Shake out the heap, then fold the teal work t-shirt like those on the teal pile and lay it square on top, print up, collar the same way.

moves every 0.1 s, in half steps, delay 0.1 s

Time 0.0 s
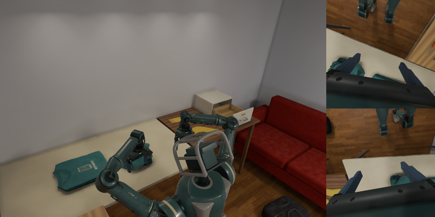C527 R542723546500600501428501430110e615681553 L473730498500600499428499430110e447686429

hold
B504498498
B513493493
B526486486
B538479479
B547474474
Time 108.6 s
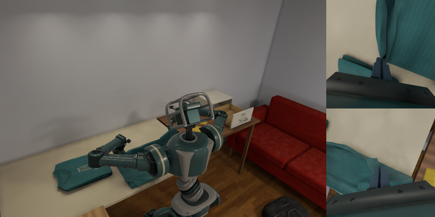C527 R527747639459591505539513591004e623707622 L430777570483595525554530422003e418706487

R537516446490500492500 L508508485507500504500e501506481
R535514447490498492500 L510504485505500505500e501502481
R537516446488498493500 L510506483505500505500
R536516449488500493500 L508504485507500504500
R533522454490500492500 L509508487507500504500
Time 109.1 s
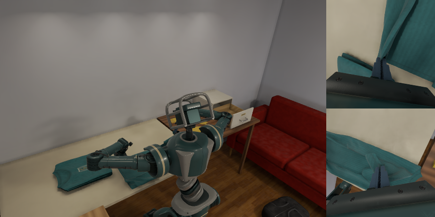C527 R537752625465593495539519590004e631708618 L433779566479593531553537424003e418708482

R528528457490500492500 L507510488505500505500
R526534460490500494500 L507512488505500505500
R527534462490500494500 L508512490505500505500
R529534461492500494500 L508510490505500505500
R527534462492500494500 L506510490505500505500
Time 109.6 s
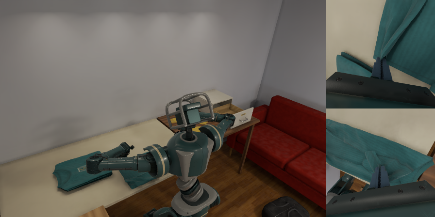C527 R545760614470595488541524588004e636710614 L435781563475590536551543426003e418710478

R526544464 L505514488507500504500
R524554467498500499500 L506518490507500504500
R524560467 L504520491507500504500
R523560469 L506518490508500506500
R518556474 L504514493508500506500
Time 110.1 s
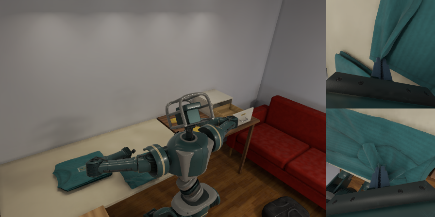C527 R551773605472595485541526588004e641712610 L436786560471586541549550429003e419713475

R512550484 L503508497505500505500
R508546490 L501506498505500503500
R508546492 L501506498505500503500
R506536492 L499504498507500504500
R503522495
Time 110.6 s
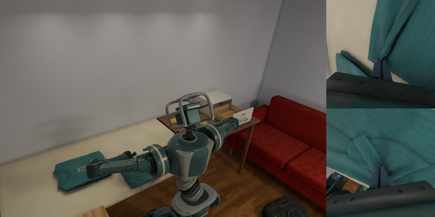C527 R553785602472595485541526588004e642714609 L437787560468583546547556432003e419714474

R502510499 L499500498503500503500
hold
hold
hold
R488474518 L497494505497500497500
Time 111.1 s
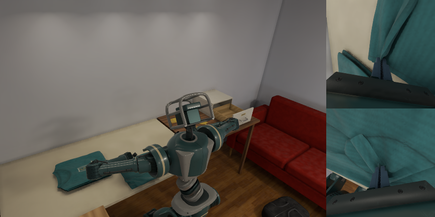C527 R554787601471595485541526588004e642715609 L437787559467582547546557433003e419715473

R476448535499500498500 L496488507495500495500
R470436543 L496486509495500495500
R470434543 L496484509495500495500
R472434543 L496484507495500495500
R471438545e471486522 L494484508493500496500
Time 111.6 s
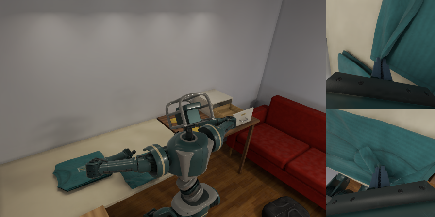C527 R547771612472595485541525588004e637713613 L436784561471585543549552430003e419712475

R468450550502500501500e467488523 L493488512492500494500
R463462555505500503500e465492524 L492488515492500494500
R462470558505500505500e466498521 L492488515490500494500
R460470558505500505500e464496522 L492486515490500492500
R462472558505500505500e464492522 L492488517490500492500
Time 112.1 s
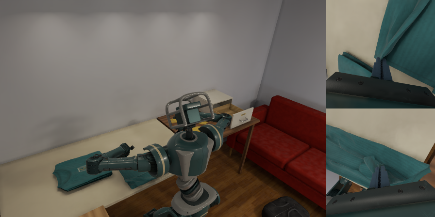C527 R537761627470595489541523588004e628711619 L433780565476590536551543426003e418709480

R462470558505500505500 L492490515490500492500e497490521
R460468560507502504500e462494519 L492488515490500494500e498482523
R460470560507502504500 L490486517492500494500
R459488563508500506500 L490496517490500492500
R454498568510500508500 L487498522487500491500
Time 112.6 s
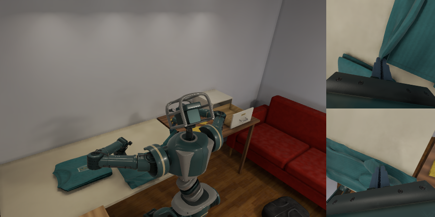C527 R527754643466594494540520589004e617709624 L431778569482594527554533422003e418706486

R453506571510500508500 L486502525487500491500
R451508573510500508500 L486502525487500491500
R451506573513500509500 L487502522487500491500
R454508568513502509500 L487504522487500491500
R465520553510502508500 L490506515
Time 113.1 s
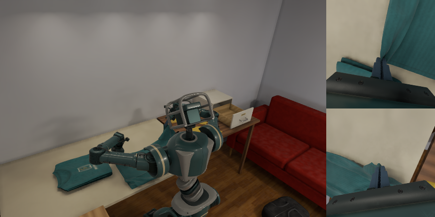C527 R514756662460592503539514591004e604711628 L427779575490598515556518419003e418706496

R477536537510500506500 L492508510
R483542527510500506500 L496508507
R487538520507500504500 L497508505
R508520492500500500500 L501504496503500503500
R532500458495500495500 L507498486508500506500
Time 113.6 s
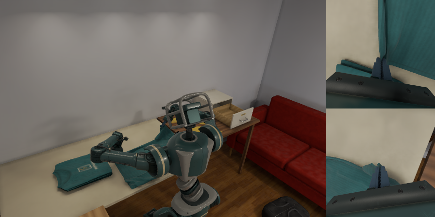C527 R511765667457590508538510592004e601715628 L426781577490598515556518419003e418707497

R546488440490500494500 L511492480510500508500
R547488438488500493500e547482491 L512492482510500508500
R547490438488500493500e547484489 L510492483510500506500e497496472
R547490436490500492500 L511494480510500506500e499494473
R545502438490500492500 L511496480510500508500
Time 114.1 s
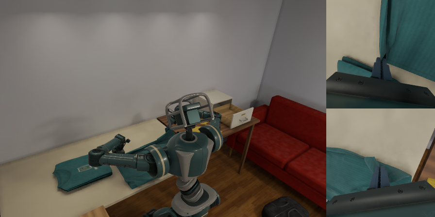C527 R523761651462593501540516591004e614712625 L429778572483595525555530422003e418706489

R546516440487498491500 L511506480513500509500
R544524441487498491500 L511508480513500509500
R544522441488500493500 L511508480513500509500
R546522440488500493500 L511506480513500509500
R545524442490500492500 L511506480513500509500
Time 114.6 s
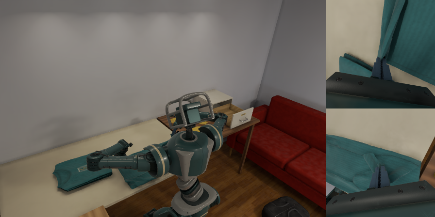C527 R535767635468594491541522589004e625713621 L432780567476590535551543426003e418708481

R541534445492500494500 L511514478513500509500
R536546451495500495500 L511520478513500511500
R535552453495500497500 L511522480515500510500
R534552456495500497500 L511522480513500509500
R529554463 L510522483508500506500
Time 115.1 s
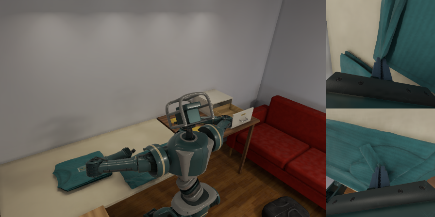C527 R545778622472595486542525587004e633715616 L435784562468583546547556432003e419712474

R519554472 L507520488
R510536485 L503514495
hold
hold
hold
hold
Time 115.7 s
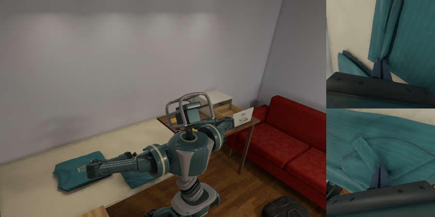C527 R548785618473595485541525587004e635716614 L436787560468582547547557432003e419714474

R502500493 L504498493
R505500486 L507498488
R506500482 L508498485
R506500484 L509498487
R504500491 L506498492
hold
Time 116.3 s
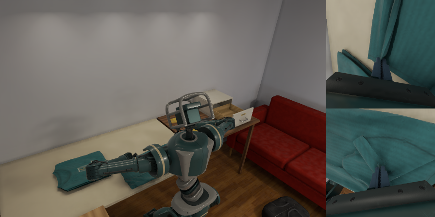C527 R549785615472595486541525587004e636716613 L438787557468582547547557433003e419714471

hold
hold
R500498500498500501519 L500496500500500500519
R499496498 L500492500
R501496498501500502500 L501492498
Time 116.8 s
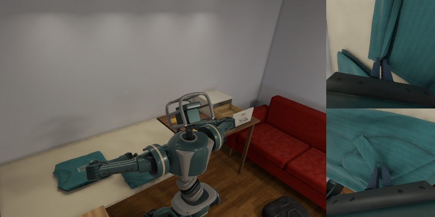C527 R549785614472595485541526587019e636716613 L438786557468582547547557432015e420714471

R501496498
R501498498 L501498498
R501494498499500498505 L503496497500500500505
R507478496 L508482492
R509462495500500500500 L513468488
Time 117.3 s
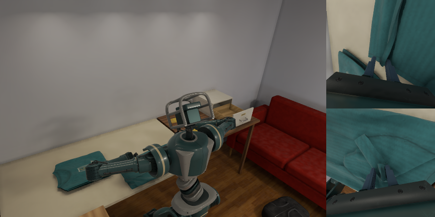C527 R549782614472595485541526587028e638715612 L439784556468582547547557432027e420713470

R511454495 L517460487
R506456492500500500528 L518464489499498498528
R480470493501506498500 L523476494498488494500e493488514
R450488493500512494500e448508539 L529490499497476488500
R434498495500514492500e431508550 L533496501496470486500
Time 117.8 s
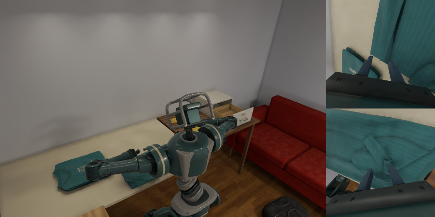C527 R546774612473595487546525586054e635714614 L445776554467584544555554436054e419711472

R434498493500516492500 L533496501496468485500
R435498490502516493500 L535496501496468485500
R434498493502516493500 L535496501496470485500
R434498493500514494500 L535498501496470486500
R434496493500514494500 L533498501496470486500
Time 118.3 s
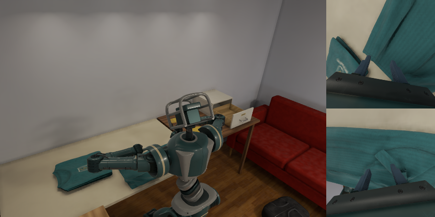C527 R529773610478597491559520578056e615716625 L454775554468589531577544454055e418712486

R434496493502514493500 L535496501496470485500
R436498492502516493500 L535496501496470485500
R436498492502516493500 L535496501496470485500
R436498492500514494500 L536496503496470485500
R435498490500514494500 L536496503496470486500
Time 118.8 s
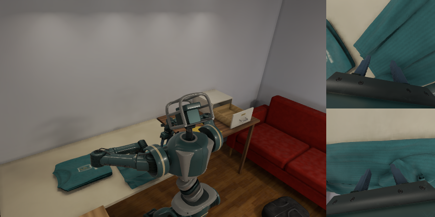C527 R511773608484599495570515570056e593717629 L463774554474594519592531476055e419713498

R433498491502516493500 L535496501496470486500
R434496493502516493500 L535496501496470485500e506502531
R436496492500514494500 L535496501496470485500e506500529
R435496490500514494500 L536494503496470485500
R435498490502514493500 L538496502496470486500
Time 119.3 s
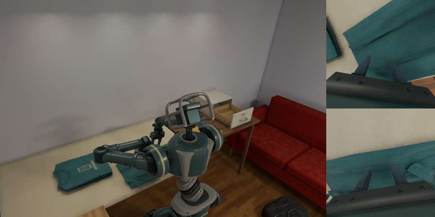C527 R494772606490599497580510559056e572717627 L473773554482598509598518502055e421714507

R436498492502516493500 L538496502496470486500
R436498492500516494500 L536496503496470485500
R436496492500514494500 L536494503496470485500
R433496491502514493500 L538496502496470485500
R435496490502516493500 L538496502496470485500
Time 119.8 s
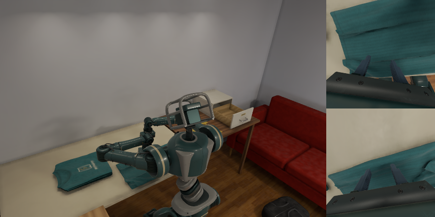C527 R477771604497600499588503548056e552715620 L483772555494600502595506530055e423717513

R440498491502514493500 L534496503496472486500
R463498493501508498500 L521496503498482492500
R487500497
hold
R500500500500500500500 L500500500
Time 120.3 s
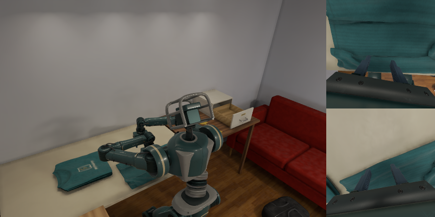C527 R468771603499600500591500542056e543714614 L487771556500600500591500542055e424718516

R500500500
hold
hold
B499504503
B498510508
B497518514
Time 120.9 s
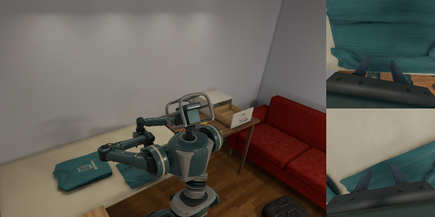C527 R467771601499600500591500542056e541714612 L486771554499600500590501543055e423718513

B496524519
B496529523
B495532526
B494534527
B494534527
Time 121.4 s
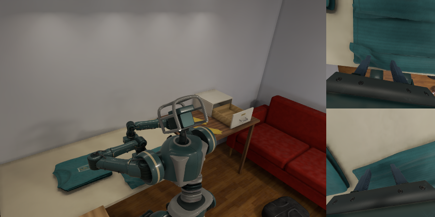C527 R448771582500600500587500550056e521714600 L471771537500600500586500551055e412718491

B494532525
B495528522
B496524519
B497518514
B499510508
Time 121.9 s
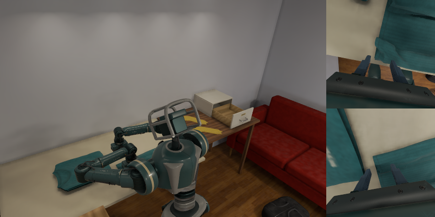C527 R432771564500600500582500557056e504714587 L459771520500600500582500557055e404718470

hold
hold
hold
hold
hold
hold
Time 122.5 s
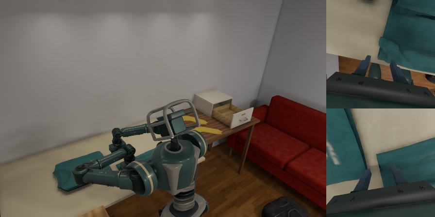C527 R432771563500600500582500557056e503714587 L459771520500600500582500557055e403718469

R536502517500492500500
R570502535500482500500
R587504545500480500500
R586504543500480500500
R586504541499478498500
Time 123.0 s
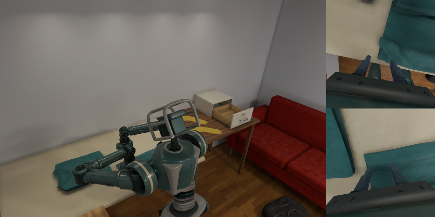C527 R448772571499600500574501567056e518715599 L459771520500600500582500557055e403718469

R586504541499478498500
R588504543499480498500
R586504543499480498500
R584504542500478500500
R586504541500478500500
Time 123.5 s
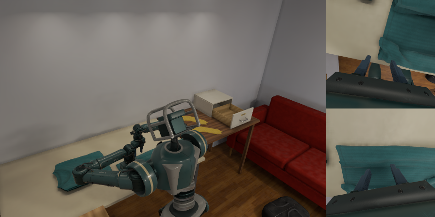C527 R470772582499600500559500581056e541715609 L458771520500600500582500557055e403718469

R586504541499480498500
R584504542499480498500
R584504542499480498500
R584502542500480500500
R586502541500480500500
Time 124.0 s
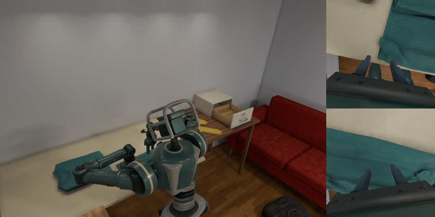C527 R493773593499600500543500590056e566714611 L458771520500600500582500557055e403718469

R586504541500480500500
R584504542499480498500
R584504542499480498500
R584504542500478500500
R584504542500478500500
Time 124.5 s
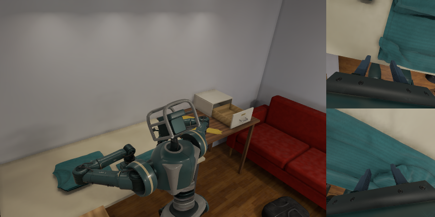C527 R515774604500600500525500597056e590712605 L458771520500600500582500557055e403718469

R584502542500480500500
R586502541500480500500
R586504541500480500500
R578504537500480500500
R550502524
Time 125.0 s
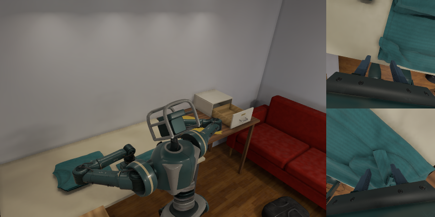C527 R537775615499600500506500600056e609709594 L459771520500600500582500557055e403718469

R519500509
hold
hold
R503514503502498499479
R506526507
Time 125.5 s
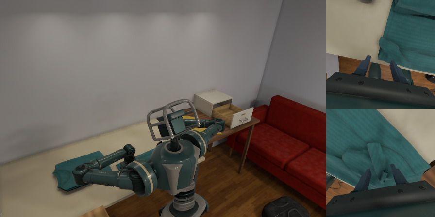C527 R540776616500600500504500600050e611709593 L459771520500600500582500557055e403718469

R508532508
R506532509
R508532508
R508528508
R505518505
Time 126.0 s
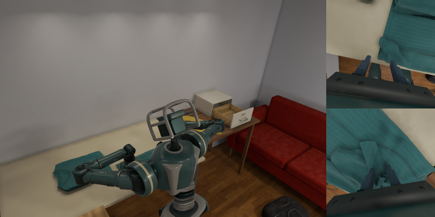C527 R542784618500600500504500600035e610710593 L459771520500600500582500557055e403718469

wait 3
R500500500
R500502500
R500504500499500498500
R500506500
R500506500
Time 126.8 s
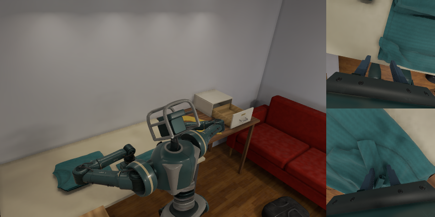C527 R542786618501600500504500600035e610710594 L459771520500600500582500557055e403718469

R500506500
hold
R500504500
R500506500
R500506500
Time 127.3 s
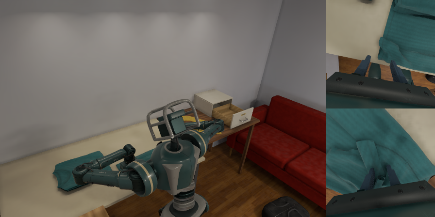C527 R542787618501600500504500600035e609710594 L459771520500600500582500557055e403718469

R500506500
hold
R500504500
R500506500
R500506500
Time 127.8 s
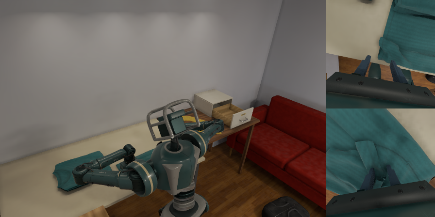C527 R542788618501600500504500600035e609710594 L459771520500600500582500557055e403718469

R500506500
R500506500
R500500500
hold
hold
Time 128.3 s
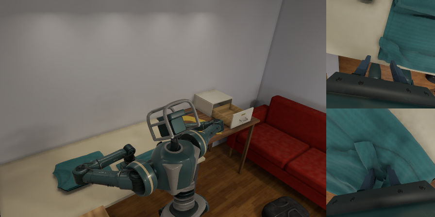C527 R542789618501600500504500600035e609710594 L458771520500600500582500557055e403718469

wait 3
R499500496500500500492
R500500494500500500490
R500500492500500500490
R500500492500500500490
R499502490500500500490
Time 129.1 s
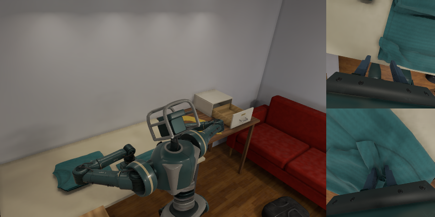C527 R542788617501600500504500600020e609710594 L459771520500600500582500557055e403718469

R499502490500500500492
R499502490500500500493
R500502492
R501502496
R501502498
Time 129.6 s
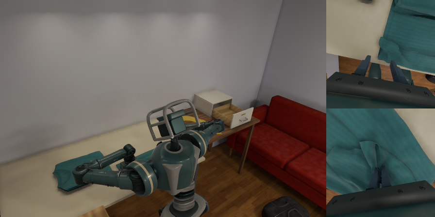C527 R542788615500600500504500600007e610710593 L458771520500600500582500557055e403718469

hold
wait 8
R501494498
R501486496
R500482494
R499484496
